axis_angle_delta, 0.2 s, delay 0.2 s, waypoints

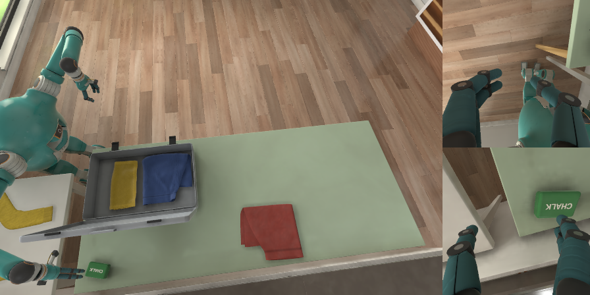R 436 -668 99, 8 -7 -99, 100 -1 8, 126, tips 0 -75 145, 12 74 147, -12 75 147. L 337 232 222, 0 1 -100, 0 -100 -1, 47, tips 0 33 146, 12 -32 147, -12 -32 147. Base. Camera 1138 -510 1269, -3 41 -91, 100 9 0

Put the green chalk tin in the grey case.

right position: 2.2 -0.3 -0.5; rotation: -0.32 -0.37 -0.87 1.0; thumb: 0.0 0.1 0.0; index: 0.0 -0.1 0.0; middle: 0.0 -0.1 0.0
left position: 0.0 0.0 0.0; rotation: -0.44 -0.49 0.75 0.6; gripper: 4.7; thumb: 0.0 0.0 0.0; index: 0.0 0.1 0.0; middle: 0.0 0.1 0.0
base: 0.0 0.0 0.0
